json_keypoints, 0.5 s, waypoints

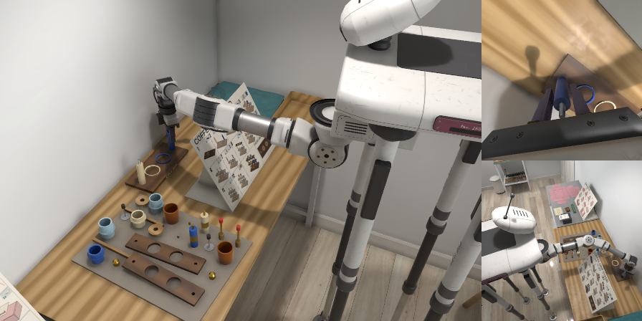R 854 -271 83, 0 0 -100, -66 75 0, 33. Base. Camera 217 1004 1126, 20 -74 -64, -96 -28 1
{"arm": {"points": [854.4, -271.2, 202.7, 871.8, -291.1, 82.7, 836.8, -251.8, 82.7]}, "base": [0.0, 0.0, 0.000]}

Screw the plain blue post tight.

{"arm": {"points": [854.1, -270.7, 202.9, 878.8, -263.7, 82.7, 828.3, -278.8, 83.0]}}
